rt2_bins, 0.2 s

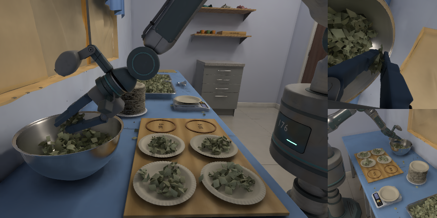R 840 100 151, 80 8 -59, 59 5 81, 11. Base. Camera 617 530 342, -6 -94 -33, -100 5 3

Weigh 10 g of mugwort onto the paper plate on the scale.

0 134 102 133 127 128 128 224 128 128 128
